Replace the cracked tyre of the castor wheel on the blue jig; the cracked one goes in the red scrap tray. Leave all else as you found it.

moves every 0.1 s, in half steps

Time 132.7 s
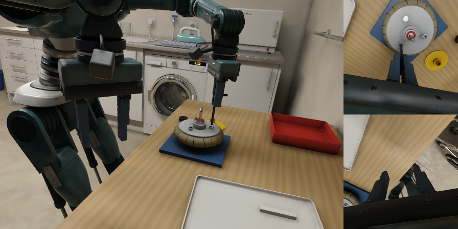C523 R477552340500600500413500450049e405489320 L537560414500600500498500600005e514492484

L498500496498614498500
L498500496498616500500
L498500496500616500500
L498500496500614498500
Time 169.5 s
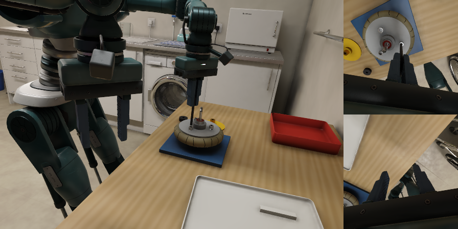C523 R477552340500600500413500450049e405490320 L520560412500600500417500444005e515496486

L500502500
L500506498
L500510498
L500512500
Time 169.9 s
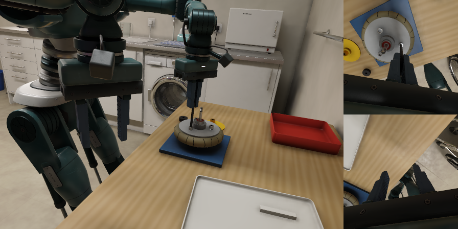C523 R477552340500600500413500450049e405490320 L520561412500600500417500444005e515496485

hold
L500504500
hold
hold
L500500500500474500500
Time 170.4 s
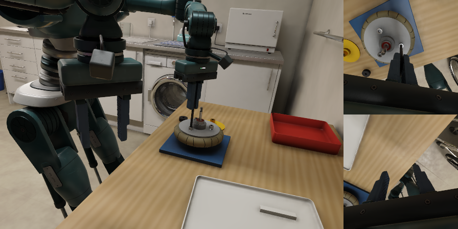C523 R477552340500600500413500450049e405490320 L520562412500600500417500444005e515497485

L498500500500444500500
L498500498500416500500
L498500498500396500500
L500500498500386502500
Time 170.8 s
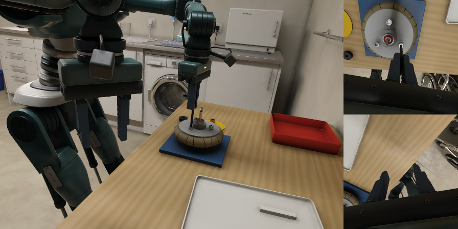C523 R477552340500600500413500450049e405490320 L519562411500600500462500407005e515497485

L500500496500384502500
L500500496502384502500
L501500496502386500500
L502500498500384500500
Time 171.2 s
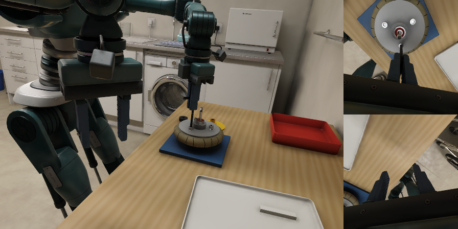C523 R477552340500600500413500450049e405490320 L520562410500600500547500412005e514498484

L502500498500384500500
L504500500500384502500
L504500500502384502500
L504500500502384502500
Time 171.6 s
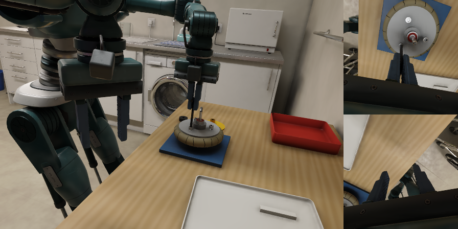C523 R477552340500600500413500450049e405490320 L520562410500600500598500480005e514498484

L504500500502386500500
L502500502500386500500
L502500502500384500500
L502500502502384500500
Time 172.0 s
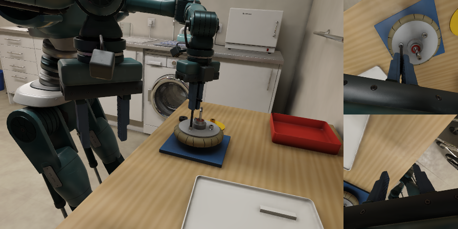C523 R477552340500600500413500450049e405490320 L521562410500600500579500562005e514498485

L502500502502384502500
L502500504500384502500
L500500504500384500500
L500500504500386500500
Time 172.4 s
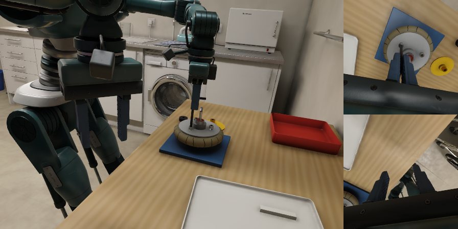C523 R477551340500600500413500450049e405490320 L521562411500600500503500600005e514499485

L499500504500384502500
L499500504500384502500
L498500502502388502500
L498500502502406502500
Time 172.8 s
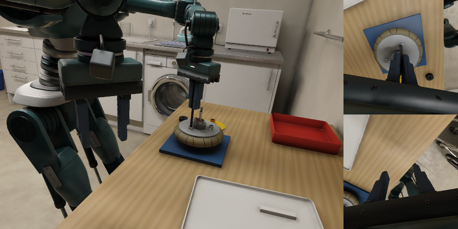C523 R477552340500600500413500450049e405490320 L521562412500600500426500567005e515500486

L498498500502430500500
L498492500500466500500
L500488500500498500500
L502488500500526500500
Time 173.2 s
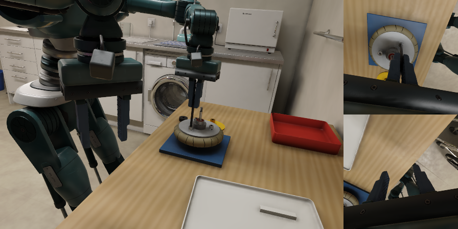C523 R477552340500600500413500450049e405490320 L521560412500600500409500542005e515499486

L502492500500550500500
L502496498498578500500
L502500498498602500500
L502500498500612498500
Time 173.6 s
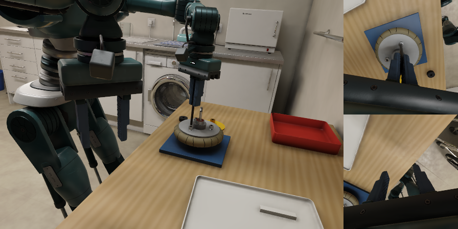C523 R477552340500600500413500450049e405490320 L521559412500600500446500584005e515498486

L500500496500616498500
L499500494500616500500
L500500496498614500500
L500500498498614498500
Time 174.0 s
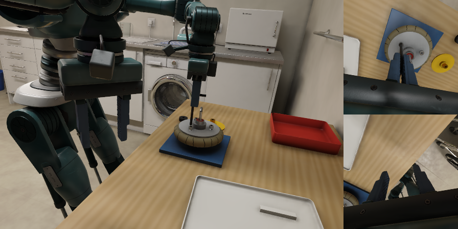C523 R477552340500600500413500450049e405490320 L521559411500600501519500598005e514498485

L500500498498616498500
L498500496500616500500
L498500498500614500500
L496500499500614498500
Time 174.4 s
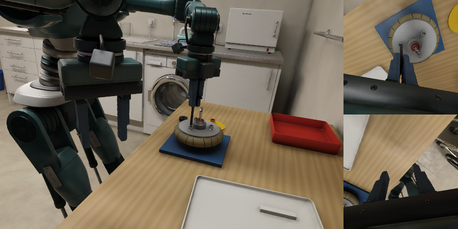C523 R477552340500600500413500450049e405490320 L521559410500600500587500549005e514497484

L496500500498614498500
L496498500498616500500
L496500500500616500500
L496500502500614500500
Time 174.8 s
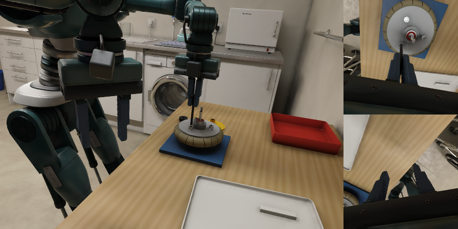C523 R477552340500600500413500450049e405490320 L520559410500600500589500455005e514497484

L496500502500614500500
L499500504498614500500
L499500504498616500500
L500500504500616498500
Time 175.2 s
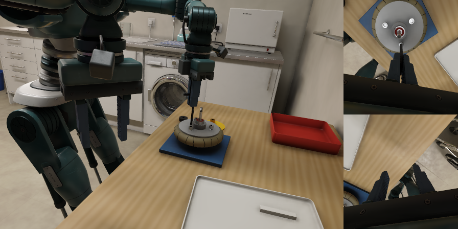C523 R477552340500600500413500450049e405490320 L520559411500600500534500406005e515497485

L500500502500614498500
L500500502500614500500
L500500504500612500500
L502500504500594500500
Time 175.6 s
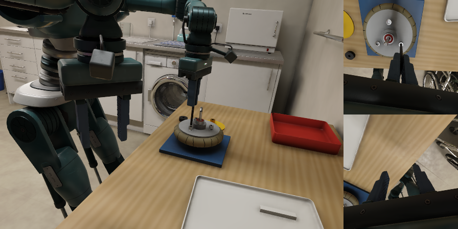C523 R477552340500600500413500450049e405490320 L519559411500600500450500414005e515496486

L502500502498570500500
L502500500500540500500
L500500500500518498500
hold
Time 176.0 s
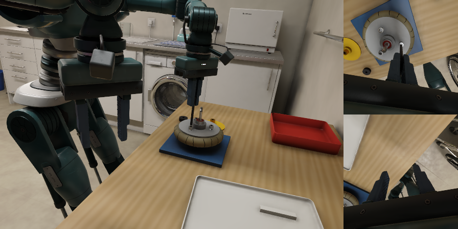C523 R477552340500600500413500450049e405490320 L520559412500600500417500444005e515496486

hold
hold
L500502500
L500508500
L500510500
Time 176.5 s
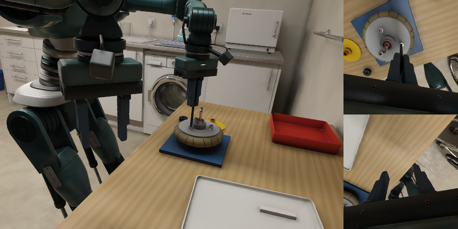C523 R477552340500600500413500450049e405490320 L520560412500600500417500445005e515496486

L500510500
hold
hold
hold
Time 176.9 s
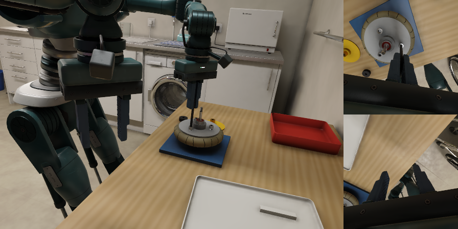C523 R477552340500600500413500450049e405490320 L520561412500600500417500445005e515497486

L500500500500474502500
L498500498500444502500
L498500498502416500500
L498500498502396500500
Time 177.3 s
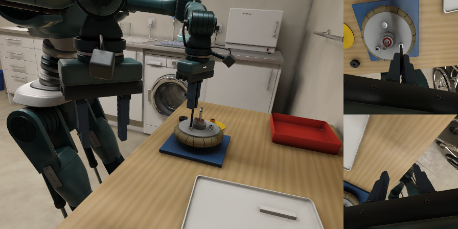C523 R477552340500600500413500450049e405490320 L520561412500600500443500418005e515497486

L498500496500386502500
L500500496500384502500
L500500496500386500500
L502500498502384500500
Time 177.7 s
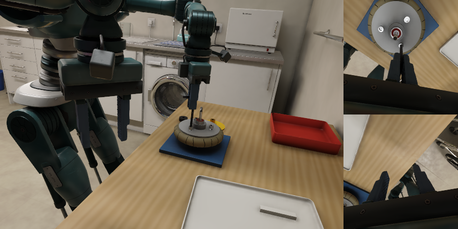C523 R477552340500600500413500450049e405490320 L519561411500600500526500403005e515498485

L502500498500384502500
L502500498500384502500
L504500498500384500500
L504500498502386500500
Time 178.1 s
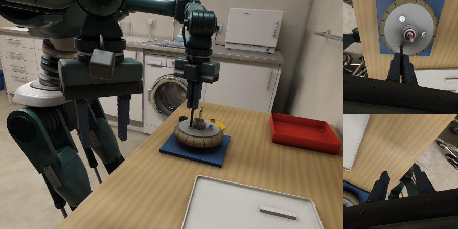C523 R477552340500600500413500450049e405490320 L520561410500600500586500449005e514498485

L504500500502386502500
L504500501500384500500
L504500501500384500500
L504500501500384500500
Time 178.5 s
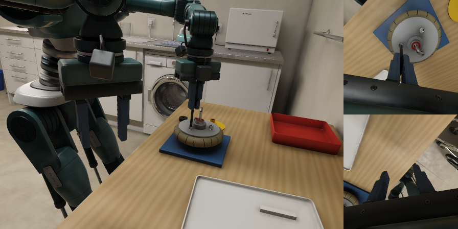C523 R477551340500600500413500450049e405490320 L521561410500600500590500543005e514499485

L502500502502384502500
L502500504502384502500
L500500504502386500500
L500500504500384500500
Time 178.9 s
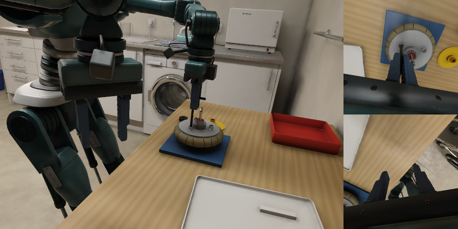C523 R477552340500600500413500450049e405490320 L521561411500600500535500594005e514499485

L500500504500384502500
L500500504500384502500
L499500504502384502500
L498500502502388500500
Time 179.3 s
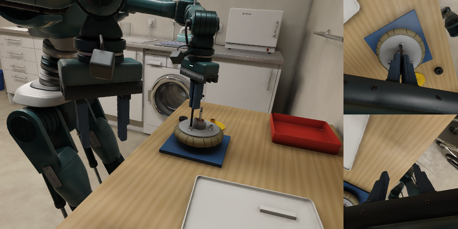C523 R477552340500600500413500450049e405490320 L521561412500600500442500581005e515500486

L498500502502406500500
L498498502500432500500
L498494502500466500500
L500488500500498500500
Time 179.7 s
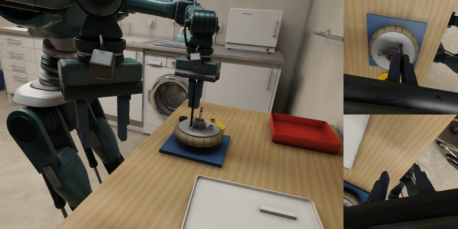C523 R477552340500600500413500450049e405490320 L521561412500600500409500542005e515500487

L500486500500526500500
L500492498500548500500
L502498498500578500500
L504500498500602500500
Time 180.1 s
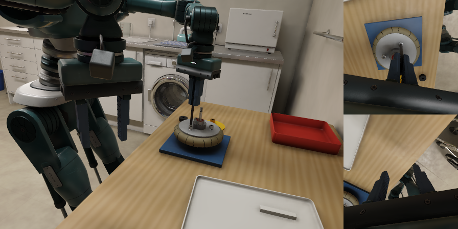C523 R477552340500600500413500450049e405490320 L521559412500600500423500564005e515499486

L501500496500612498500
L501500496498616498500
L500500496498616500500
L500500496500614500500
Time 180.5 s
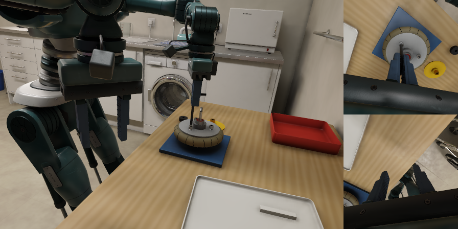C523 R477552340500600500413500450049e405490320 L521559411500600500498500600005e515498485

L500500496500616498500
L498500498498616498500
L498500498498616500500
L498500498500614500500
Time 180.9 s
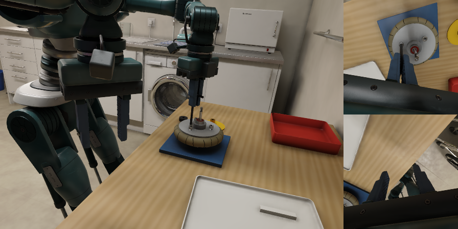C523 R477552340500600500413500450049e405490320 L521559410500600500582500558005e514498485

L496498499500614498500
L496498499500616498500
L496500500500616500500
L496500502500614500500
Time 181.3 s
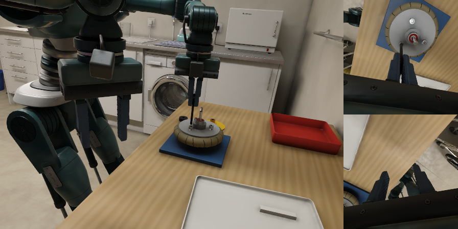C523 R477552340500600500413500450049e405490320 L520559410500600500599500485005e514497484

L496500502498614500500
L498500502498616500500
L498500502500616500500
L499500504500614500500
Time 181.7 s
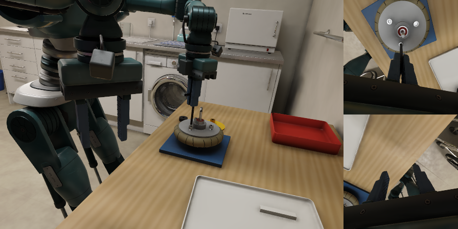C523 R477552340500600500413500450049e405490320 L520559411500600500543500410005e515497485

L499500504500614500500
L500500504498616498500
L500500504498616498500
L502500504500610500500
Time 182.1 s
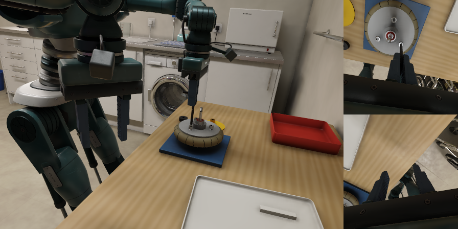C523 R477552340500600500413500450049e405490320 L519559411500600500468500405005e515496486

L502500502500594500500
L502500500500570500500
L500500502500540500500
L500500500500518500500
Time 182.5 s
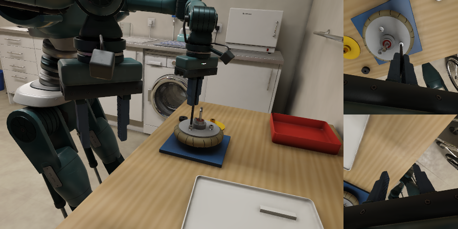C523 R477552340500600500413500450049e405490320 L520559412500600500419500441005e515496486

hold
hold
hold
L500504500
L500508500
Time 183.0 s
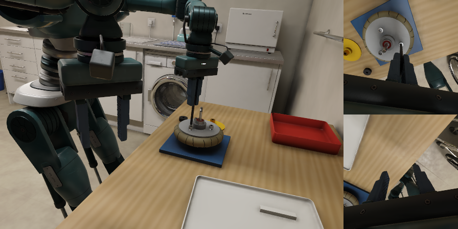C523 R477552340500600500413500450049e405490320 L520559412500600500417500445005e515496486

L500510500
L500510500
hold
hold
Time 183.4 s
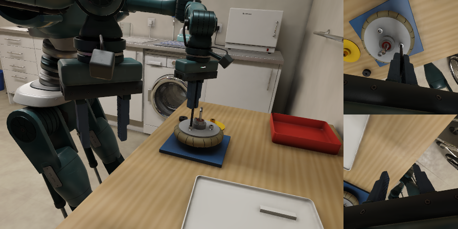C523 R477552340500600500413500450049e405490320 L520561412500600500417500445005e515497486

hold
L498500500500476500500
L498500500500446500500
L498500498500420500500
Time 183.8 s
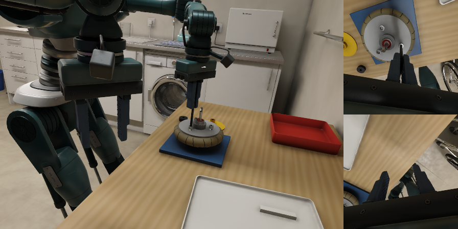C523 R477552340500600500413500450049e405490320 L520561412500600500429500430005e515497486

L498500498500402500500
L498500498502392500500
L500500496502390502500
L500500496500392502500
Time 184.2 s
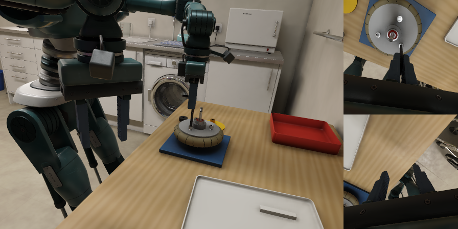C523 R477552340500600500413500450049e405490320 L519561411500600500499500400005e515498485

L502500498500390500500
L502500498500390500500
L502500498500390502500
L504500498500390502500
